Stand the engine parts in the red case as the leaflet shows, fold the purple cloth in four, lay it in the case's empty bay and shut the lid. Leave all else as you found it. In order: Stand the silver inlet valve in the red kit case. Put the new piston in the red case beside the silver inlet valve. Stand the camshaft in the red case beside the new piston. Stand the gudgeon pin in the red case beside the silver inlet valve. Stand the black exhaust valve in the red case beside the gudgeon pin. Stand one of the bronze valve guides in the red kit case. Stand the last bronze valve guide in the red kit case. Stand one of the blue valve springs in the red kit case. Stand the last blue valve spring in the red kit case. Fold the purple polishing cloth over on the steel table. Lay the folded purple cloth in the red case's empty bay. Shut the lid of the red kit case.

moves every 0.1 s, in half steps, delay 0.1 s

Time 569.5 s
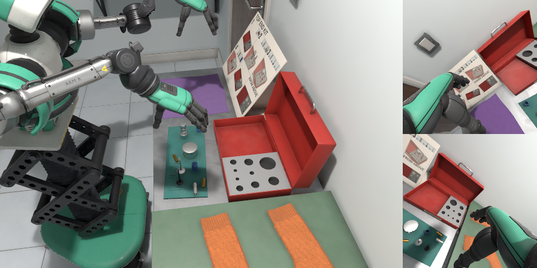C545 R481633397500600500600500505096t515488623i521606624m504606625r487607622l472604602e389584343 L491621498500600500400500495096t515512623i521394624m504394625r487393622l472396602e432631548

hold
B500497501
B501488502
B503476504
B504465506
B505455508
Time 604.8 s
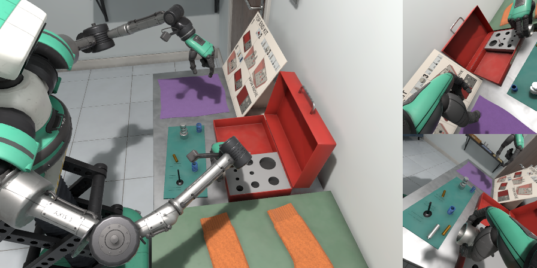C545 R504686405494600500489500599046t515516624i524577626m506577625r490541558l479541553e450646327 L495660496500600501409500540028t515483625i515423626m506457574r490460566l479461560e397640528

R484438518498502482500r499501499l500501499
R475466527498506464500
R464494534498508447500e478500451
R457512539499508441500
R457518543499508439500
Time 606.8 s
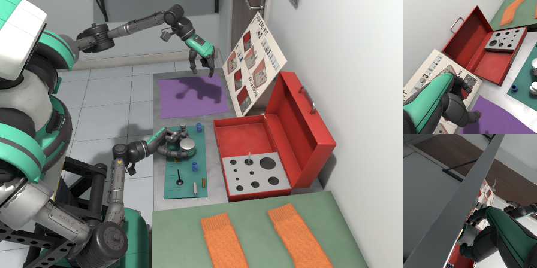C545 R478698440598517486514500599046t515516624i524576626m506577625r490542557l478542552e433676338 L495660496500600501409500540028t515483625i515423626m506457574r490460566l479461560e397640528

R500500500
R500504500e504496500
R500510500
R500510500
R500510500
R500510500
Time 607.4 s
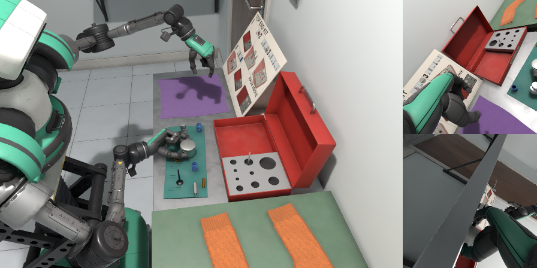C545 R478700440598517486514500599046t515516624i524576626m506577625r490542557l478542552e433675339 L495660496500600501409500540028t515483625i515423626m506457574r490460566l479461560e397640528

R498512500
R498512500
R500508500
R500498500
hold
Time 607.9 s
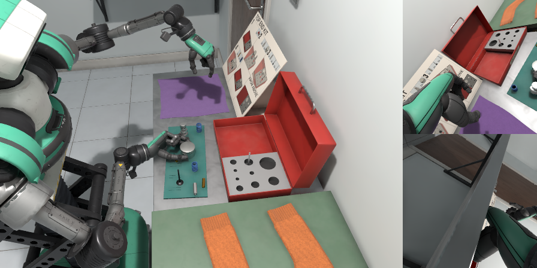C545 R478703440598516486514500599046t514516624i524576626m506577625r490542557l478542552e432676339 L495660496500600501409500540028t515483625i515423626m506457574r490460566l479461560e397640528

hold
hold
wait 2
Rt503523496i499488498m500489498r500501499
Rt501510499i499495499m500495499
Rt500499500i500501500m500501500r500499500
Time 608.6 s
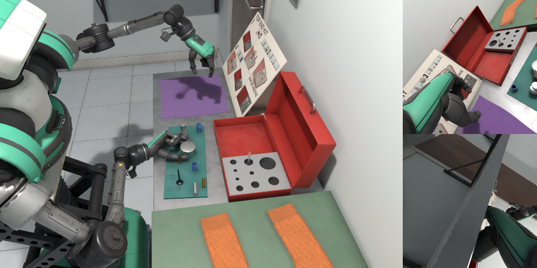C545 R478702440598517486514500599046t515516624i524576626m506577625r490542556l478542552e432676339 L495660496500600501409500540028t515483625i515423626m506457574r490460566l479461560e397640528

Rr500499500
Rt500499500i500502500m500502500
Rt500499500i500502500m500502500
Rt500496500i500505500m500505500r500500501
Rt500491500i500509500m500510500r500499504l500500503
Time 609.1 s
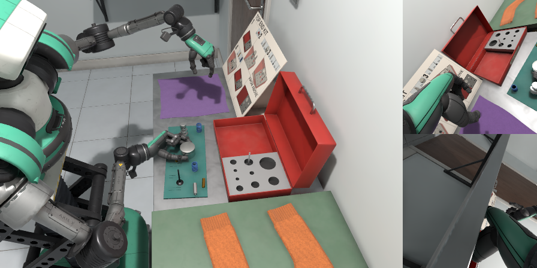C545 R478702440598517486514500599051t515513625i524579626m506579625r490542556l478542551e432676339 L495660496500600501409500540028t515483625i515423626m506457574r490460566l479461560e397640528

Rt500490500i500511500m500511500l501498505
Rr500499507l500499503
Rl501497504
Rr500500504
Rr500500502l501499503
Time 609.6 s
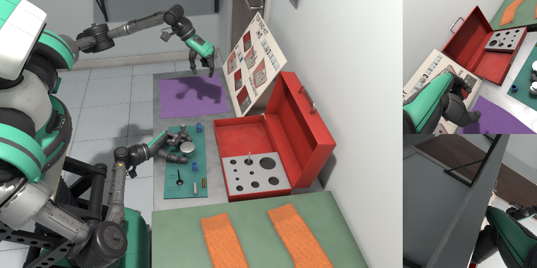C545 R478702440598517486514500599073t515503625i524591626m506591625r490540563l478540556e432676339 L495660496500600501409500540028t515483625i515423626m506457574r490460566l479461560e397640528

Rr500500502
R500498500
R500496500l500500501
R500492498
R500486498
R500478500
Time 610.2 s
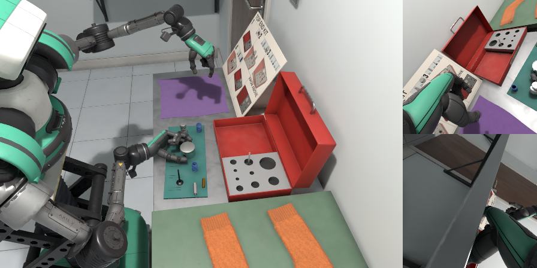C545 R478702440598517486514500599074t515502625i524591626m506591625r490540566l479539559e433676339 L495660496500600501409500540028t515483625i515423626m506457574r490460566l479461560e397640528

R500452500
R500424500501500506500
R500432500507504525500
R502458500513508544500e513490506
R502476500518510554500e513492510
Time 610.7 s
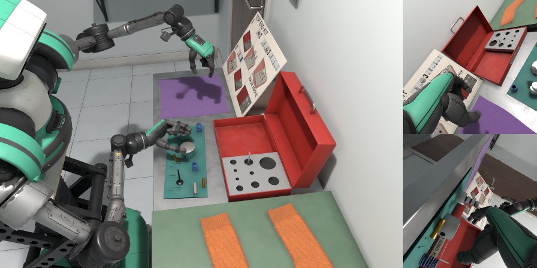C545 R478689439596525485515499599074t515502625i524591626m506591625r490540566l479539559e435674338 L495660496500600501409500540028t515483625i515423626m506457574r490460566l479461560e397640528

R504482500517510558500
R506484501517508558500
R506486499517508558500
R506490497517510558500
R508492499517510558500
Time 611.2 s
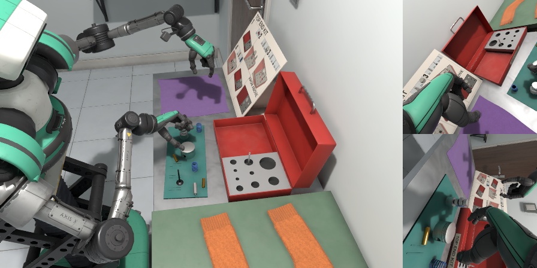C545 R478686439568572486526495597074t515502625i524591626m506591625r490540566l479539559e437672340 L495660496500600501409500540028t515483625i515423626m506457574r490460566l479461560e397640528

R510496499517508558500
R510502497517508558500
R511520495517510558500
R510536497515510556500
R506530497512506538500
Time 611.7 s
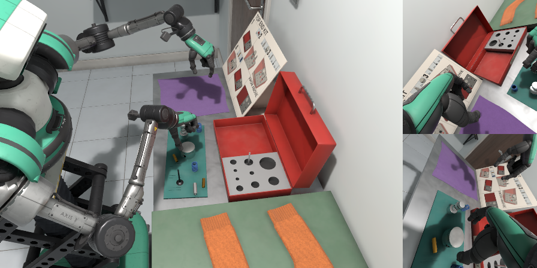C545 R479688439518598495536498593074t515502625i524591626m506591625r490540566l479539559e438672344 L495660496500600501409500540028t515483625i515423626m506457574r490460566l479461560e397640528

R502512498506502515500
hold
hold
R502514500t500501500i500499500m500498500
R502530500498500500500t500504500i500496500m500495500
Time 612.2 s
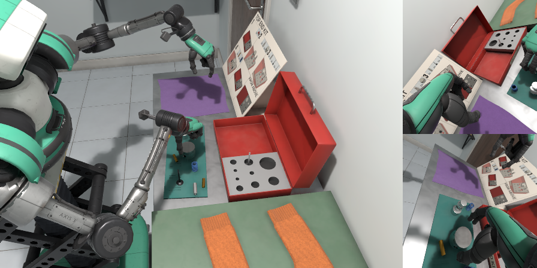C545 R479692439501600500539499592074t515502625i524591626m506591625r490540566l479539559e437673345 L495660496500600501409500540028t515483625i515423626m506457574r490460566l479461560e397640528

R502532500
R500522500t500504500i500496500m500495500
R500512500t500504500i500496500m500495500
Rt500504500i500496500m500495500
Rt500504500i500496500m500495500
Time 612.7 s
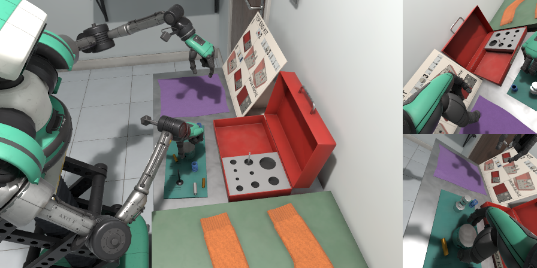C545 R479698439501600500539500592063t515507625i524586626m506584625r490540566l479539559e435675344 L495660496500600501409500540028t515483625i515423626m506457574r490460566l479461560e397640528

R498500500t500504500i500495500m500495500
Rt500504500i500495500m500495500
Rt500504500i500495500m500495500
Rt500504500i500495500m500495500
Rt500504500i500495500m501500500
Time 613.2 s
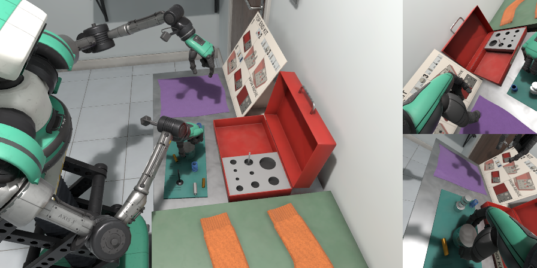C545 R479698439501600500539500592050t515513625i524579626m506577625r490540566l479539559e435675344 L495660496500600501409500540028t515483625i515423626m506457574r490460566l479461560e397640528

Rt500499500i500495500m500501500
Rt500505499i500498499m500497499
Rt501515498i499493499m500491498r500500497l500501498
Rt502526495i499489498m500487497l501500497
R504492498500502500500t502527495i499488498m500487497r500500497l501501497
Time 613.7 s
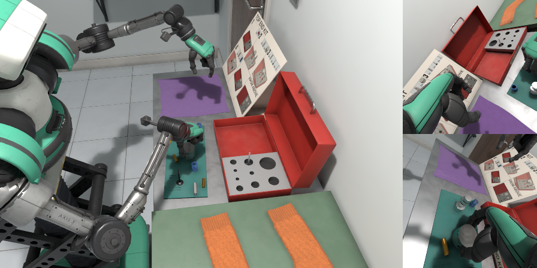C545 R479698439501600500539500592046t515514624i524575625m506575625r490540565l478539558e435675344 L495660496500600501409500540028t515483625i515423626m506457574r490460566l479461560e397640528

R527460491502510500500t502527494i499486497m499486496r500500497l501501498
R552426484502516500500r500500497l501501498
R563410479502520500500l500500498
R565410480502522498500r500500497l500500498
R573418476500524498500
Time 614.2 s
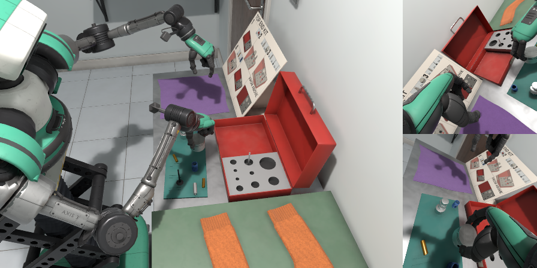C545 R490683436501600501550499586044t516515624i524575625m506575625r490540561l479540555e440670346 L495660496500600501409500540028t515483625i515423626m506457574r490460566l479461560e397640528

R579430475502530500500r500501497l500501498
R590456472502540500500e532452502
R601482468502550498500e529452493
R607494464504556496500r500501498l500501498e522464505
R607500464504556498500
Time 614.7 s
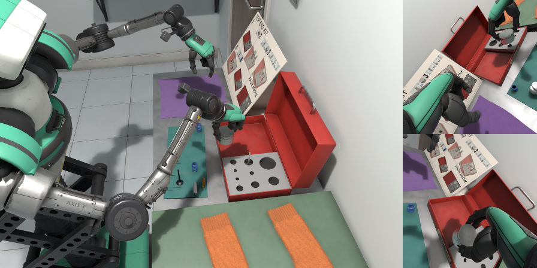C545 R515671428501600502578498563044t516515624i524575625m506575625r490541558l478541552e449658348 L495660496500600501409500540028t515483625i515423626m506457574r490460566l479461560e397640528

R607500464504554498500
R605504466504554497500t501527494i498486497r499502499
R594522469502550496500
R577542475502542496500
R546564485502524496500
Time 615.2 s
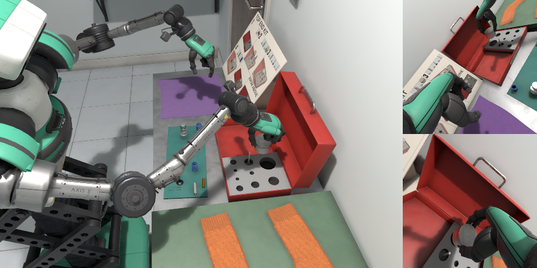C545 R542674420503600504598496519044t515515624i524575625m506575625r490543556l478542551e454649357 L495660496500600501409500540028t515483625i515423626m506457574r490460566l479461560e397640528

R517574494500508498500
R502554498
hold
hold
hold
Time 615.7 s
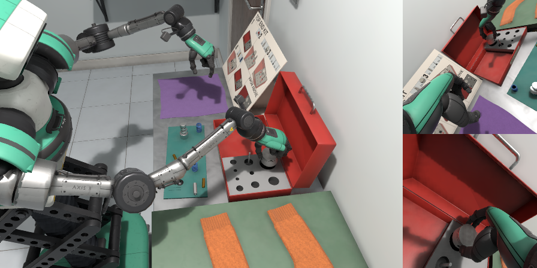C545 R546686418504600505599496512044t515515624i524575625m506575625r489543556l478542551e453650361 L495660496500600501409500540028t515483625i515423626m506457574r490460566l479461560e397640528

R498502500
R498506500
R498510500
R496510500498500498500
R496510500
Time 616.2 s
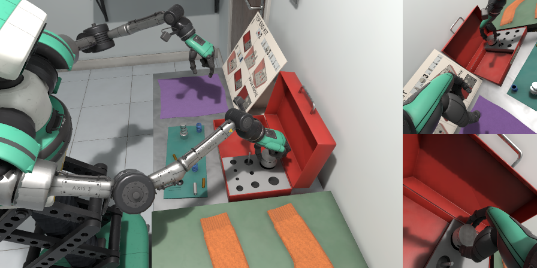C545 R546688418504600504599495512044t515515624i524575625m506575625r489543556l478542551e452651361 L495660496500600501409500540028t515483625i515423626m506457574r490460566l479461560e397640528

R498508500
R498506500
R496502498
R496500496
R498502498500500502500
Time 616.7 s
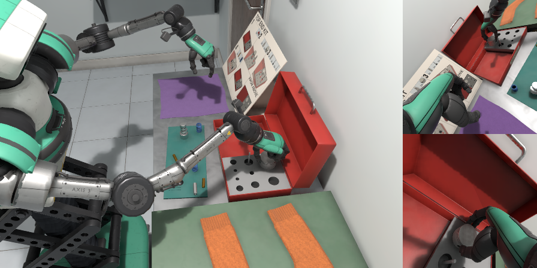C545 R545690418505600504599494512044t515515624i524575625m506575625r489543556l478542551e452652360 L495660496500600501409500540028t515483625i515423626m506457574r490460566l479461560e397640528

R500506500498500504500
R503508504493500505500
R503510506491500507500
R502510504493500505500
R500508502496500503500
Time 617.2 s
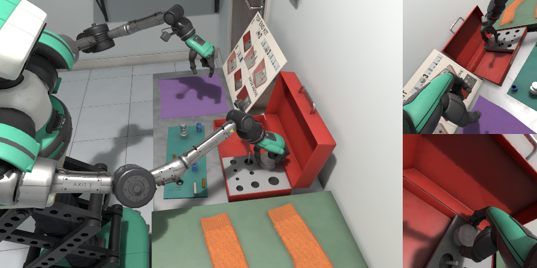C545 R546692419501600499599499512044t515515624i524575625m506575625r489543556l478542551e453649364 L495660496500600501409500540028t515483625i515423626m506457574r490460566l479461560e397640528

R500510500
R500508500
R500508498
R500504500
hold
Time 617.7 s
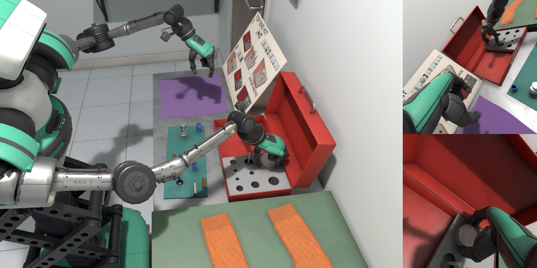C545 R546695419500600498599501512044t515515624i524575625m506574625r489543556l478542551e453648366 L495660496500600501409500540028t515483625i515423626m506457574r490460566l479461560e397640528

hold
Rt501518497i499491498m500491497
R500500500t500504500i500498500m500498500
R500498500t500499500i500501500m500501500
R500496500t500499500i500502500m500501500
R500492500t500499500i500502500m500502500
R500480500t500498500i500502500m500502500
R496444502t500494500i500506500m500508500r500499502l500499501
R487416509498498500500i500507500m500508500r501497503l501497503
R459430525500484500500t500497500i500506500r500499505l500499504e505500476
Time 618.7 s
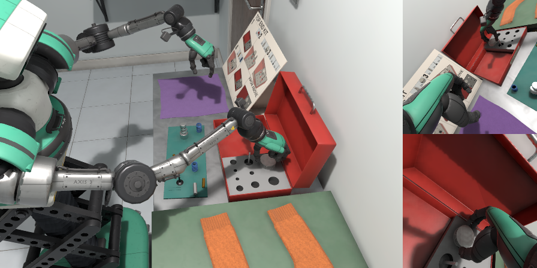C545 R546689419500600498599501512053t515511625i524579625m506579626r490543556l478542551e453647365 L495660496500600501409500540028t515483625i515423626m506457574r490460566l479461560e397640528

R426464544500468500500r500499503l501499503
R411492550500460502500r500501505l501500506
R407504555500458502500r500499505
R405510557500460502500r500499505
R405512557500460502500
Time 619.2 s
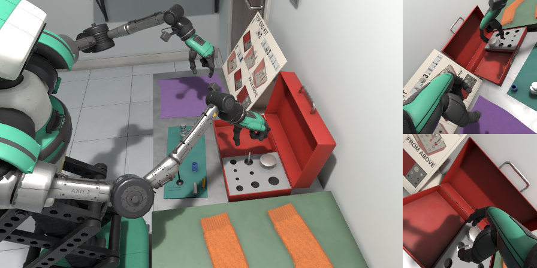C545 R527679430501600498592500538062t515508624i524585625m506585625r490541563l479539558e451654358 L495660496500600501409500540028t515483625i515423626m506457574r490460566l479461560e397640528

R405512557502458502500
R405512557502458502500
R405512557500460502500e488520501
R407512557500460502500e489516505
R407512555502460502500e487516509
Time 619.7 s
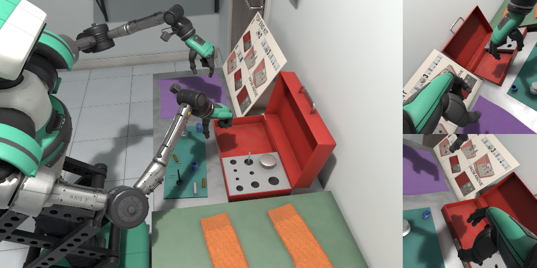C545 R502682445502600498572500570062t515508624i524585625m506585625r490540566l479540559e447662357 L495660496500600501409500540028t515483625i515423626m506457574r490460566l479461560e397640528

R407512557502460502500
R409510556500460500500
R418510549500464500500
R450506528502478502500
R485502508
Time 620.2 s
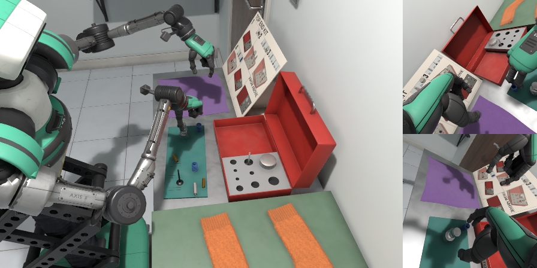C545 R477685459502600499542500591062t515508624i524585625m506585625r490540566l479540559e443665361 L495660496500600501409500540028t515483625i515423626m506457574r490460566l479461560e397640528

hold
hold
R500512500t500503500i500497500m501497500
R498524502t500505500i500495500m501495500
R498526502i500495500
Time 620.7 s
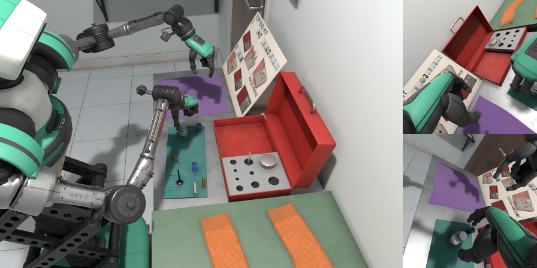C545 R475686461501600500539500592061t515508624i524585625m506585625r490540566l479540559e443666361 L495660496500600501409500540028t515483625i515423626m506457574r490460566l479461560e397640528

R500520500t500504500i500495500m500495500
Rt500504500i500495500m500495500
Rt500504500i500495500m500495500
Rt500504500i500495500m500495500
Rt500504500i500495500m500495500
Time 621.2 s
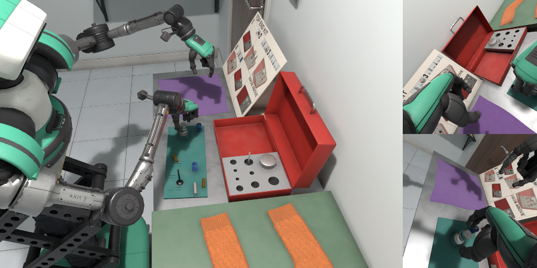C545 R475691461501600500539500592046t515515625i524576625m507576626r490540566l479540559e442668361 L495660496500600501409500540028t515483625i515423626m506457574r490460566l479461560e397640528

Rt500504500i500495500m500495500
Rt500504500i500495500m500494500
Rt500505500i500495500m500494500
Rt500505500i500495500m500494500
Rt500505500i500495500m500494500
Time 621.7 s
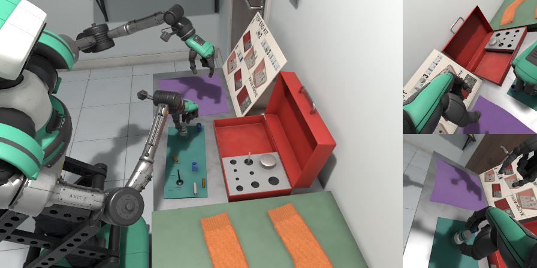C545 R475690461501600500539500592033t515521625i524569625m507568626r490540566l479540559e442668361 L495660496500600501409500540028t515483625i515423626m506457574r490460566l479461560e397640528

Rt500505500i500495500m500494500
Rt500505500i500495500m500494500
Rt500505500i500495500m500494500
Rt500505500i500495500m500494500
Rt500503500i500494500m500500499
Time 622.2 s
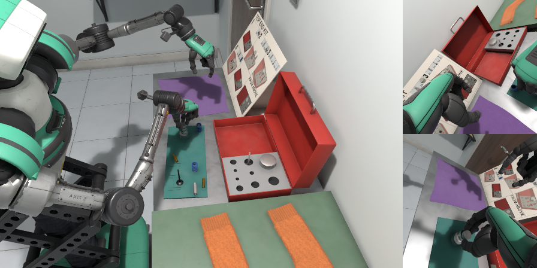C545 R475690461501600500539500592018t515528625i524561626m507560626r490540566l479540559e442668361 L495660496500600501409500540028t515483625i515423626m506457574r490460566l479461560e397640528

Rt500505498i499498499m499497498
Rt501513496i499495498m499494497r500500498l500500498
Rt501516495i498494497m499492497r500500497
Rl501500497
Ri499493497m500492497r500500497
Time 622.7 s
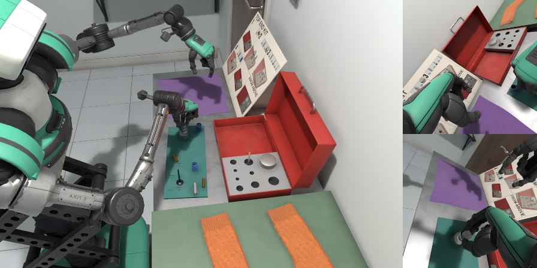C545 R475690461501600500539500592014t515530624i524560626m506558625r490540564l479540558e442668361 L495660496500600501409500540028t515483625i515423626m506457574r490460566l479461560e397640528

Rr500500497l501500498
R502494496l500500498
R525466479502508500500r500500497l500500498
R549436458502518500500
R563426445502526500500t501516495i498492498m499492496r500501497l500501498
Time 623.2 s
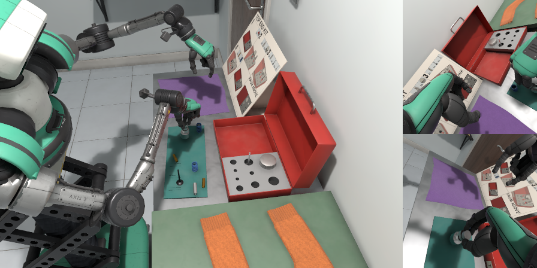C545 R479686458501600500543499590014t515530624i524559625m506558626r490540560l479540554e442667360 L495660496500600501409500540028t515483625i515423626m506457574r490460566l479461560e397640528

R568434440504530500500t501518494i498491497m499491495l500501498
R572450434504538500500t502520494i498490497m499490495r500501498l500501498
R579468431504546500500r500501498e514484469
R581476429504550500500l500501499e519472460
R581480427504550500500r500501499l500501499e517470462
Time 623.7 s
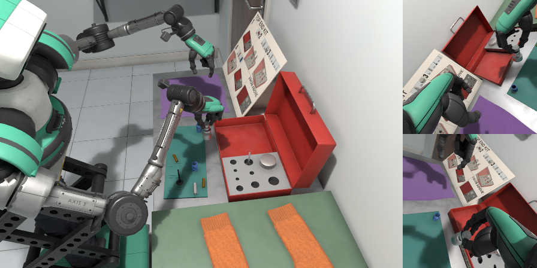C545 R499673441501600504572497570013t516530624i524559625m506558625r490541557l478541552e447662353 L495660496500600501409500540028t515483625i515423626m506457574r490460566l479461560e397640528

R583478427504550498500
R581480429504550498500
R581478429504550498500t501519493r499502499
R581480427502550498500
R581484427504550498500
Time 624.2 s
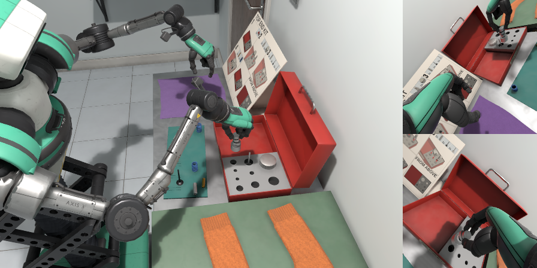C545 R522668421503600507596495529013t516530624i524559625m505558625r490543556l478542551e450656347 L495660496500600501409500540028t515483625i515423626m506457574r490460566l479461560e397640528

R581494429504548500500
R576518435502540500500
R568546440502532498500
R558560449502524498500
R547556459500518498500
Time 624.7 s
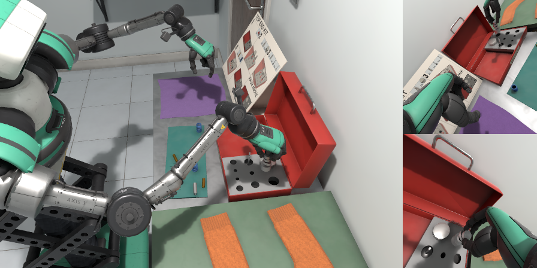C545 R542673403506599508600495491013t516531624i524559625m505558625r490543556l478542551e452652348 L495660496500600501409500540028t515483625i515423626m506457574r490460566l479461560e397640528

R525534477
hold
R498500502500500498500
hold
hold
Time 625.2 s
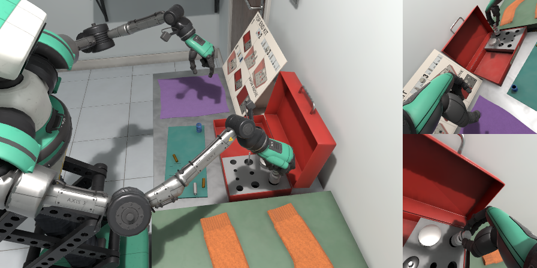C545 R547680399507599508599494485013t516531624i524559625m505558625r490543556l478542551e452652348 L495660496500600501409500540028t515483625i515423626m506457574r490460566l479461560e397640528

Rt500519494i498489496
hold
hold
R498496502
hold
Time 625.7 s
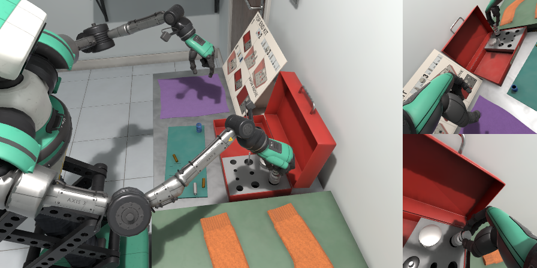C545 R547680399507599508599494485013t515530624i524558625m505558625r490543556l478542551e452652348 L495660496500600501409500540028t515483625i515423626m506457574r490460566l479461560e397640528

hold
R500498500
hold
R500500500
R500504500502500500500
R500508500504500500500
